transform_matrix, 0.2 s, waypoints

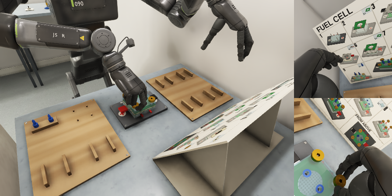R 517 -35 62, 0 1 -100, 94 33 0, 17, tips 14 31 124, 24 62 125, 6 63 125, -10 41 57, -21 40 52. L 618 224 235, 0 0 -100, -94 -33 0, 96, tips 15 12 123, 21 -106 124, 4 -106 125, -13 -107 122, -28 -105 102. Base. Camera 889 -249 446, -63 45 -64, 56 83 3
right matrix: -0.334 0.943 -0.005 0.517 0.942 0.334 0.010 -0.035 0.011 -0.001 -1.000 0.062; gripper: 0.017; thumb: 0.014 0.031 0.124; index: 0.024 0.062 0.125; middle: 0.006 0.063 0.125; ring: -0.010 0.041 0.057; little: -0.021 0.040 0.052
left matrix: 0.335 -0.942 -0.002 0.618 -0.942 -0.335 -0.005 0.224 0.004 0.003 -1.000 0.235; gripper: 0.096; thumb: 0.015 0.012 0.123; index: 0.021 -0.106 0.124; middle: 0.004 -0.106 0.125; ring: -0.013 -0.107 0.122; little: -0.028 -0.105 0.102
base: 0.000 0.000 0.000

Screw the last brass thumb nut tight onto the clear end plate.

right matrix: 0.181 0.983 -0.002 0.518 0.983 -0.181 0.007 -0.034 0.007 -0.004 -1.000 0.062; gripper: 0.002; thumb: 0.018 0.045 0.119; index: 0.022 0.053 0.122; middle: 0.006 0.056 0.122; little: -0.021 0.041 0.052
left ring: -0.013 -0.106 0.122
